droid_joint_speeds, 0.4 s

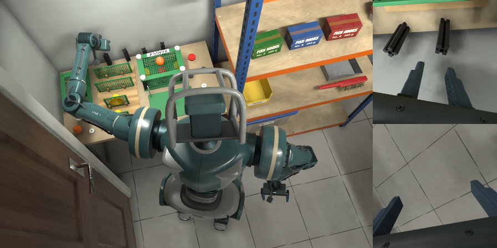R joints 22 34 -124 57 -131 32 -110, 56 -375 435, -29 -25 -92, -7 97 -24, 110. L joints 46 72 -40 72 78 -66 -2, 528 578 934, 46 3 -89, -7 100 -1, 35. Torso joints 396. Base. Camera -313 -57 2205, 37 12 -92, 19 -98 -5

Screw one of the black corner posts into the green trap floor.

[0.00, 0.00, 0.00, 0.00, 0.00, 0.00, 0.00, 0.00, -0.03, -0.01, -0.01, -0.02, 0.00, 0.04, -0.01, 0.69, 0.000, 0.000, 0.000, 0.000]
